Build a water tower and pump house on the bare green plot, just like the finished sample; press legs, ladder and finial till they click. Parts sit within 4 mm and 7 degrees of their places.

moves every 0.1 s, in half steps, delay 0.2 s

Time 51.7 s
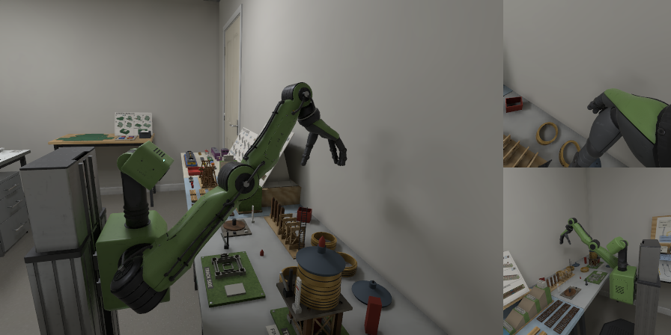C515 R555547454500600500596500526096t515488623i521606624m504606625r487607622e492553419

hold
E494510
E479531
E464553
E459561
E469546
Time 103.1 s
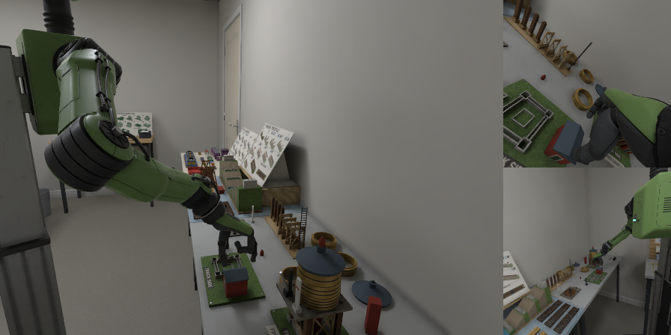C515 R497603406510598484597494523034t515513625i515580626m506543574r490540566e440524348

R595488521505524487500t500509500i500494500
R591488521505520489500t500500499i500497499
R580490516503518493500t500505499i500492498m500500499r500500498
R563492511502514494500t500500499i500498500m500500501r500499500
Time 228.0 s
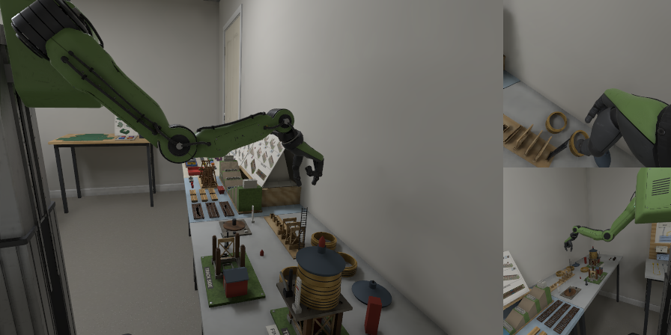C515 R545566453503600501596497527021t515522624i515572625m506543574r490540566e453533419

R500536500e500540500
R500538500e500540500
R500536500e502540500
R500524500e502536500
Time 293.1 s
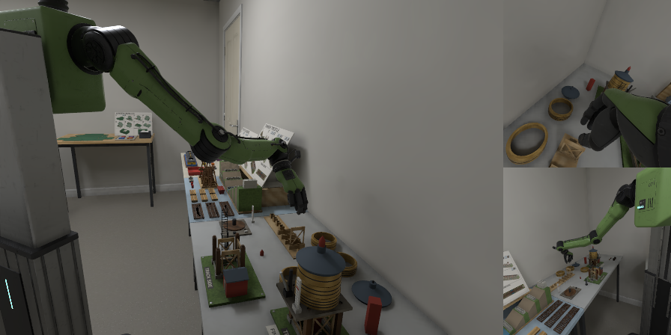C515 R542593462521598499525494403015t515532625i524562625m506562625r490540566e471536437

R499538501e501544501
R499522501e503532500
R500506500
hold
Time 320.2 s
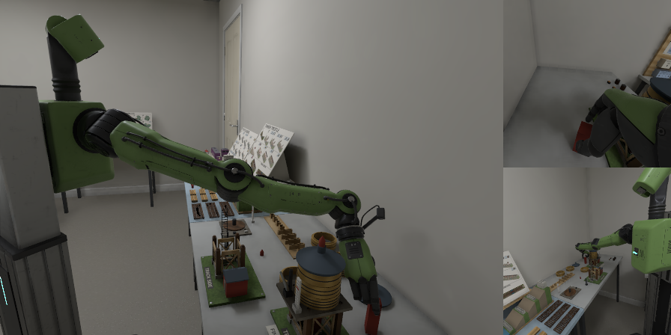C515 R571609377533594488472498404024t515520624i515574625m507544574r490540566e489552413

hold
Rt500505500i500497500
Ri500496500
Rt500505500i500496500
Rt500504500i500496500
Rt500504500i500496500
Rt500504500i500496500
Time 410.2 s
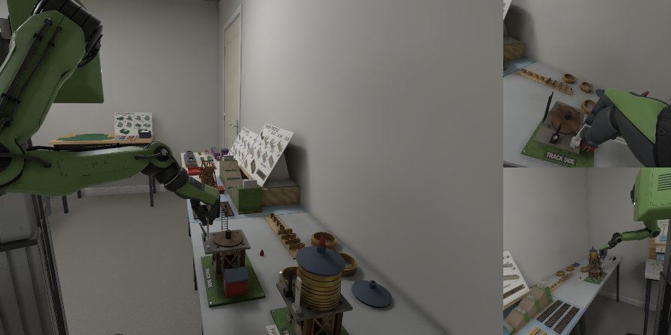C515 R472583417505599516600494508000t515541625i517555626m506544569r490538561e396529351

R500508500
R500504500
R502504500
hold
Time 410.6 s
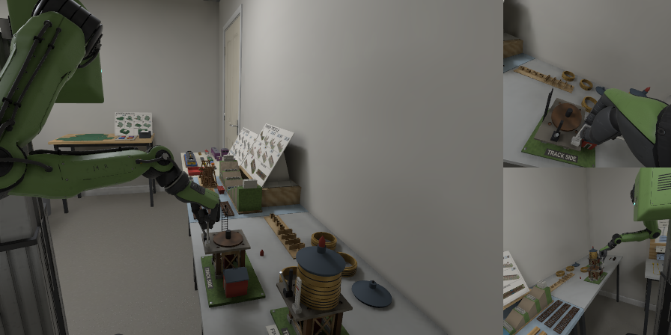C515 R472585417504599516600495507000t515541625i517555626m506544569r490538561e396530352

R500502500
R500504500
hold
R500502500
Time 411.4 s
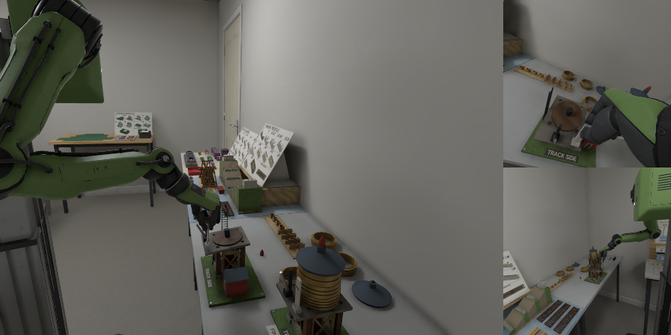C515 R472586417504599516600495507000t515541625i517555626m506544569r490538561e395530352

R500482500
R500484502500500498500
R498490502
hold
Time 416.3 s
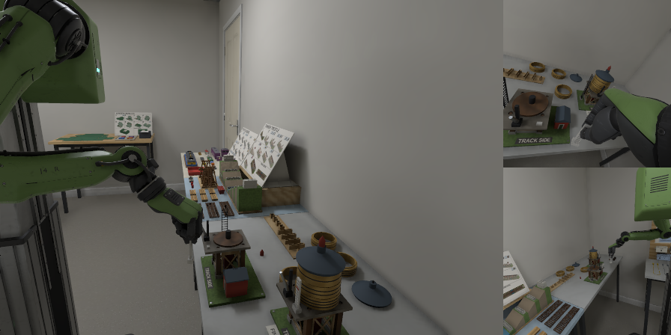C515 R466582394508598516598495481000t515541625i517555626m506544569r490538561e377531347

R517494575496482496500
R519498577496480496500
R519502571498480496500
R514504556498484496500
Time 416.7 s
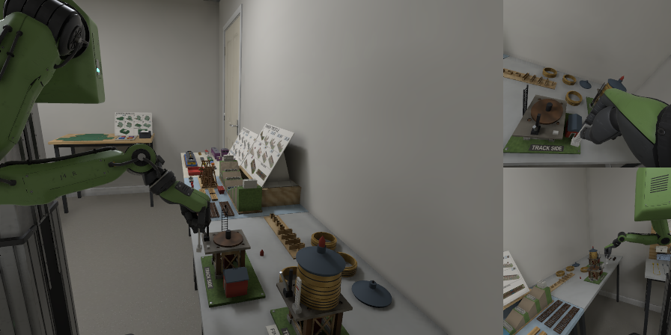C515 R469581408509598515599492493000t515541625i517555626m506544569r490538561e376542366

R508504540500488498500
R503502520
hold
hold
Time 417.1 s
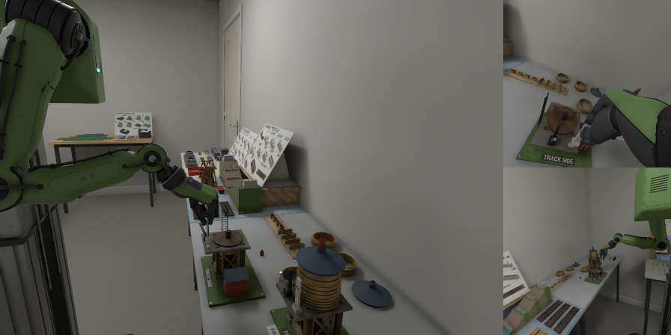C515 R472581417509598515600491501000t515541625i517555626m506544569r490538561e377546377

hold
R493498478500504500500
R486498454500510500500
R481498431500512500500
R479500421502512498500
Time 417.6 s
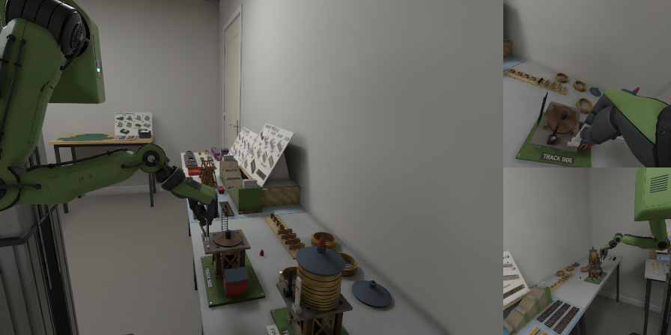C515 R470581411510598515600491497000t515541625i517555626m506544569r490538561e376544371

R483504433502508500500
R490504452500504500500
R497502476
hold
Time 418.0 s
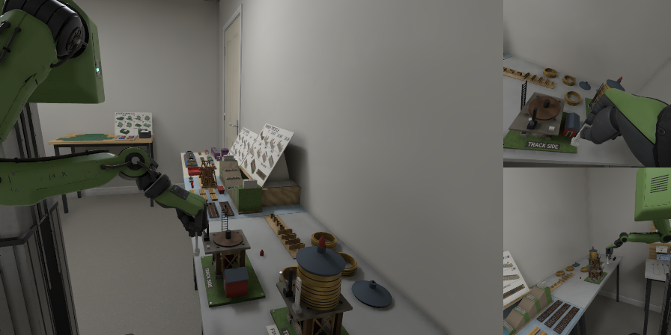C515 R467582399511598515599490492000t515541625i517555626m506544569r490538561e375534352

hold
hold
hold
B500500505
B500500519
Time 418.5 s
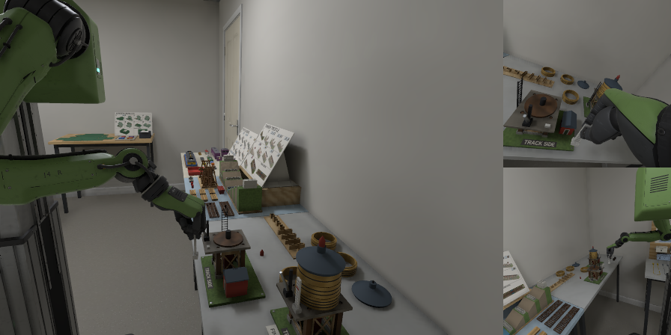C515 R467582398511598515599490492000t515541625i517555626m506544569r490538561e376533350

R500500502 B500500538
B500500551
R502500504 B500500554
B500500546
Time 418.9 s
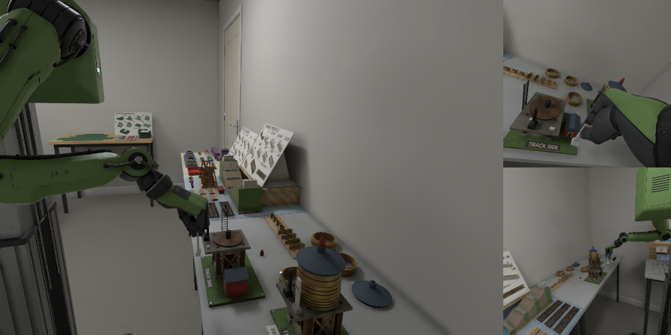C515 R469582405510598516599490499000t515541625i517555626m506544569r490538561e383533352

B500500529
R498500498
R499500496
hold
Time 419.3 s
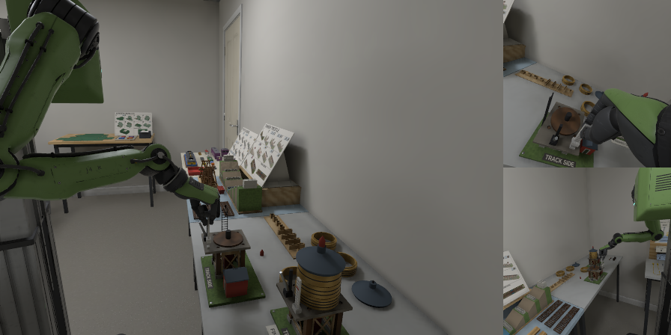C515 R472582418508598516599490511000t515541625i517555626m506544569r490538561e391533355

hold
hold
hold
R498506500
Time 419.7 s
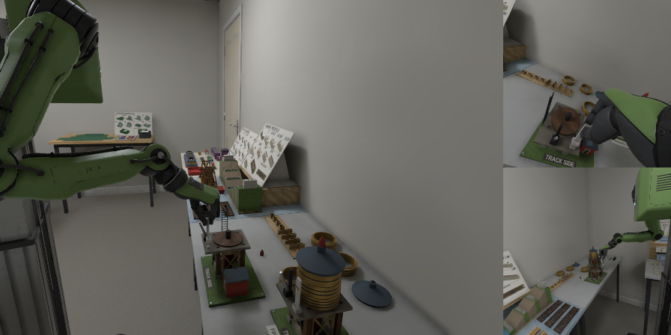C515 R472582417508598517599490510000t515541625i517555626m506544569r490538561e391533354

R498512498500500502500
R498514498
R500512500
R502508502
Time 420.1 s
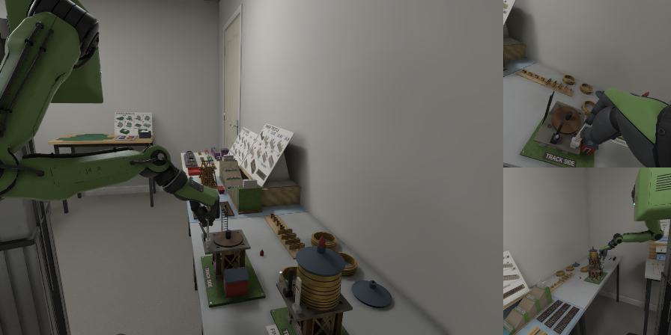C515 R472584417508598516599491510000t515541625i517555626m506544569r490538561e390533355

R502506500
R502504500
R502504500
hold
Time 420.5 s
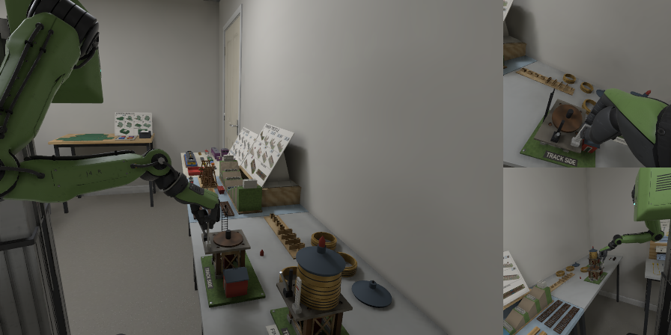C515 R472585417507598516599491510000t515541625i517555626m506544569r490538561e390534355

R500502500
hold
R500502500
hold
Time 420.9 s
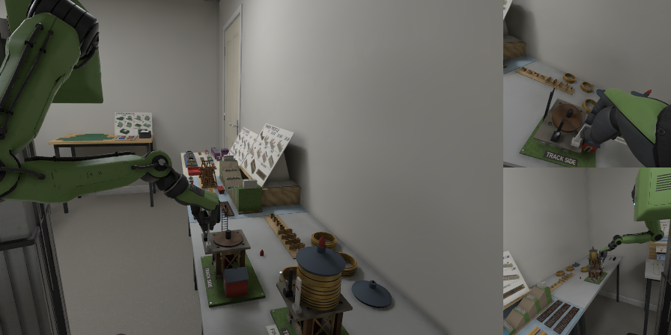C515 R472586417507598516599491510000t515541625i517555626m506544569r490538561e390534356

hold
hold
hold
R500502500
R500506500
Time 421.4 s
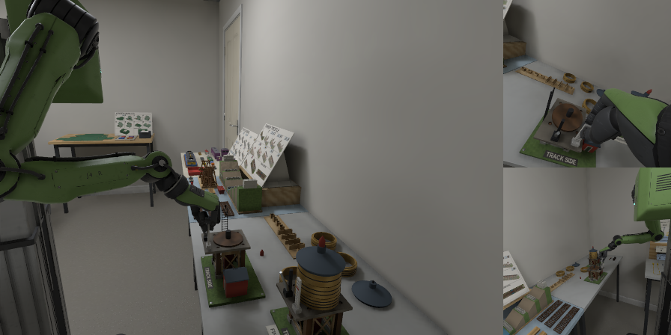C515 R472586417507598516599491510000t515541625i517555626m506544569r490538561e390534356

hold
hold
hold
Rt501505499i501495499r500500499
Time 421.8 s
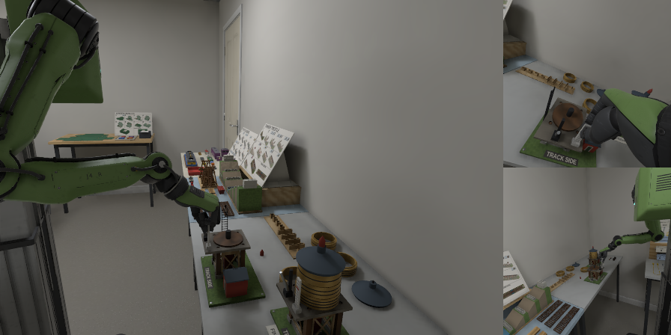C515 R472587417507598517599491510000t515541625i517555626m506544569r490538561e390534356

Rt500501500i500499500r500500501
Rt500498500i500501500r500500501
Rt500497499i500503499r500500501
Rt500496499i499504499r500500499
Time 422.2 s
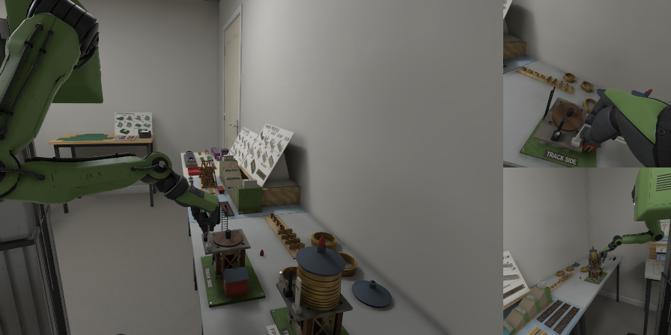C515 R472587417507598517599491510000t515539625i517556627m506544569r490538561e390534356

Rt500492500i499507500m500500501r500500501
Rt500494500i499505500m500500502r500501503
Ri499502500m500499503r500501504
Rm500500502r500501503
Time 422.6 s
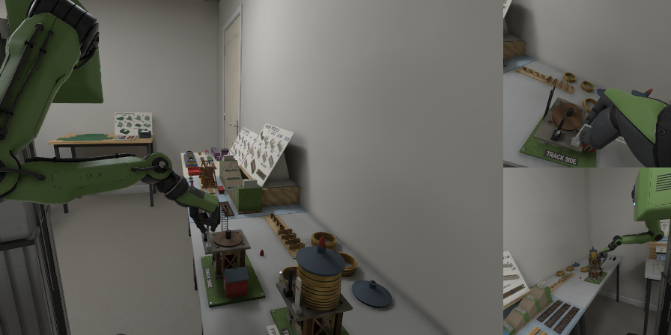C515 R472587417507598516599491510005t515532624i516562626m506544570r490539562e390534356

Rm500500502r500501502
Rm500501502
hold
R500494500
R500484500
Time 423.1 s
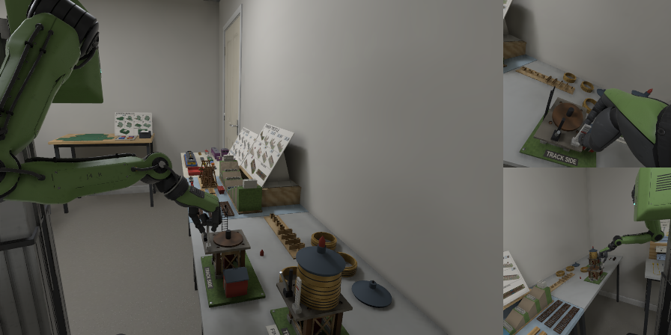C515 R472587417507598516599491510006t515532624i515562626m507544574r490540566e390534356

R500476500
R500472502500500498500
R498472502
R498472500
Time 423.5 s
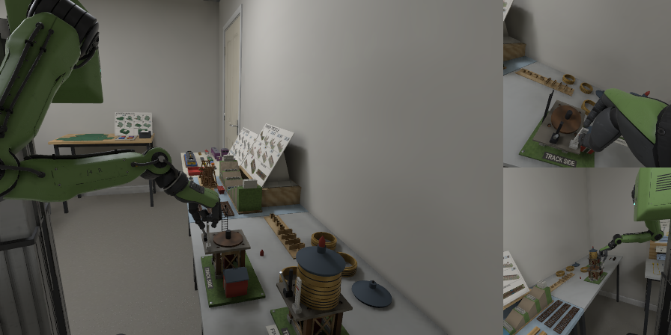C515 R472583417508598516599490510006t515532624i515562626m507544574r490540566e391533354

R498478500498500498500
hold
hold
R500500500500500500500
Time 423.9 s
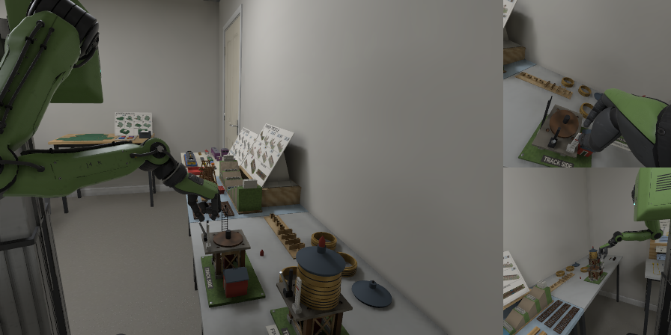C515 R472578417509598516599489510006t515532624i515562626m507544574r490540566e392531352

hold
Rt500499500i500502500m500500501
Rt500490502i500513502m499500512
Rt500474502i503528502m498511532
Rt500464500i506532500m497540546
Rt501468497i506529496m500559535
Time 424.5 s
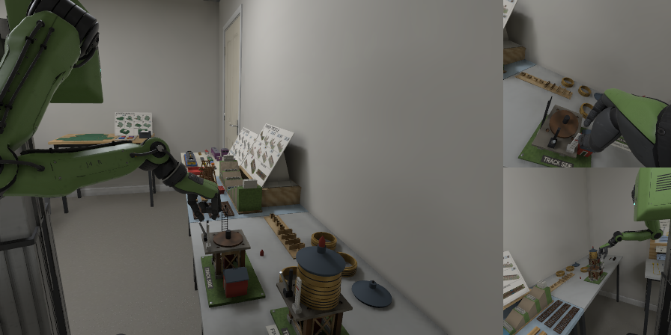C515 R472578417509598516599489510017t515525626i515571627m506543583r490540566e393531352

Ri506517496m502541515
Rt500492498i503508498m503525502
hold
Rm500506500
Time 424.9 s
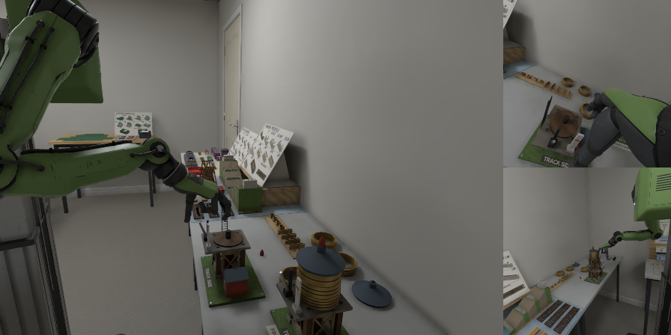C515 R472578417509598516599489510096t515490624i523605624m506598626r490540566e393531352

R509498495500502500500i500499500m500501499
R526494486498506498500
R546488474499510496500
R562484467499514494500
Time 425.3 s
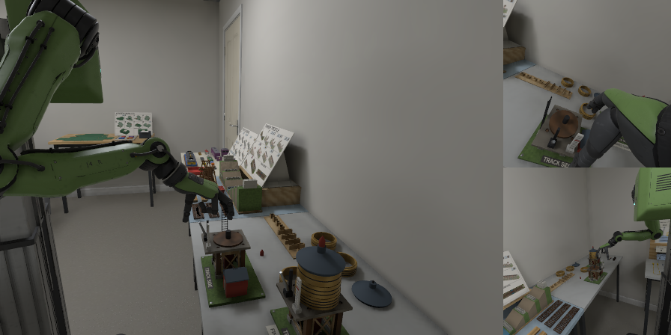C515 R473578416509598516599489509096t515488623i523605624m506606625r490540566e395531351

R573482458497518493500
R579478455495520493500
R586476454495522491500
R587476456493522491500
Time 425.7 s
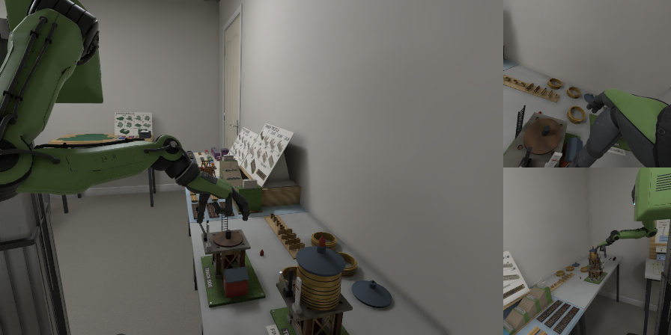C515 R487575408515598513599485498096t515488623i523605624m507606625r490540566e407526346

R587476456491524493500
R589474457491524493500
R589472457491526495500
R589472459490526497500
